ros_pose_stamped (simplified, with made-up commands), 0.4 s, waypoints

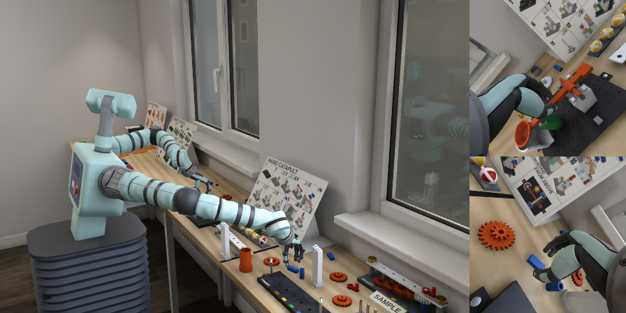R 565 -598 38, 0 0 -100, 96 28 0, 37, tips 12 14 104, 18 64 105, 3 64 105. L 491 6 96, -7 -7 -99, -99 11 7, 5, tips 14 -31 103, 18 -49 103, 4 -48 101. Base. Camera -231 -1771 816, 43 86 -27, 89 -46 -3
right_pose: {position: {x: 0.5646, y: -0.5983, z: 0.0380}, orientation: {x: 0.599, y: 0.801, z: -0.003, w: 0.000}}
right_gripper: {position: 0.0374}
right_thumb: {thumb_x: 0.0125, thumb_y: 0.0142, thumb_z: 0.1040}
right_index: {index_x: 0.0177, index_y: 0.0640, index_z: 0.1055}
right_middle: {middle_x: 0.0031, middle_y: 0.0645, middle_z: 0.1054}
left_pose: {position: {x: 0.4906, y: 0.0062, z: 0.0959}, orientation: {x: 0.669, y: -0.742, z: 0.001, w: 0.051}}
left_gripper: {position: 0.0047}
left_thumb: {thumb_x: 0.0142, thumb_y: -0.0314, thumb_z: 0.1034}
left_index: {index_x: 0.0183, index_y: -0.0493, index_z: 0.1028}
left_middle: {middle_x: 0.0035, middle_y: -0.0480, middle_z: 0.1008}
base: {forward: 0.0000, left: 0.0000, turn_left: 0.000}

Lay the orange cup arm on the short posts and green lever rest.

right_pose: {position: {x: 0.5642, y: -0.5986, z: 0.0379}, orientation: {x: 0.599, y: 0.801, z: -0.002, w: 0.000}}
right_gripper: {position: 0.0373}
right_thumb: {thumb_x: 0.0125, thumb_y: 0.0140, thumb_z: 0.1040}
right_index: {index_x: 0.0178, index_y: 0.0644, index_z: 0.1057}
right_middle: {middle_x: 0.0031, middle_y: 0.0644, middle_z: 0.1054}
left_pose: {position: {x: 0.4897, y: 0.0046, z: 0.0931}, orientation: {x: 0.669, y: -0.741, z: 0.001, w: 0.051}}
left_gripper: {position: 0.0000}
left_thumb: {thumb_x: 0.0148, thumb_y: -0.0454, thumb_z: 0.0978}
left_index: {index_x: 0.0175, index_y: -0.0418, index_z: 0.1000}
left_middle: {middle_x: 0.0038, middle_y: -0.0423, middle_z: 0.0979}
base: {forward: -0.0001, left: 0.0007, turn_left: 0.000}
